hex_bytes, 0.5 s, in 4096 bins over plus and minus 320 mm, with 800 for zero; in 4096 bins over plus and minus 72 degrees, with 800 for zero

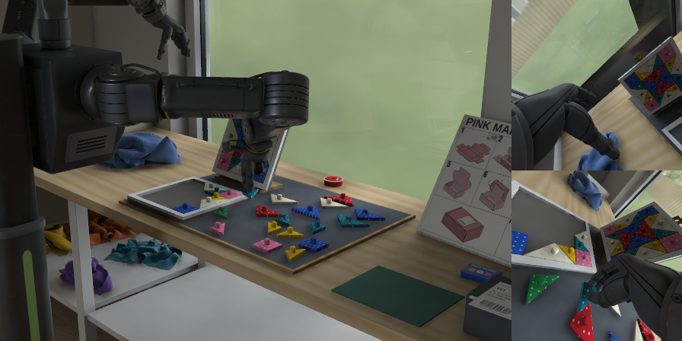R -16 549 1648, 1 100 0, -16 0 99, 6, tips 13 28 105, 20 47 105, 5 47 105, -8 36 48, -18 35 44. L -227 260 1937, 0 100 0, -71 0 -71, 81, tips 13 10 103, 18 -89 104, 3 -90 105, -11 -90 102, -24 -88 86. Base. Camera 624, 0 29 96, 100 0 0

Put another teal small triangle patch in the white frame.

A978E681980A807722FFF8008008008008008008008008008008008008008008007FD7FE802800800800000800800800800800800800800800800800800800800800800800800
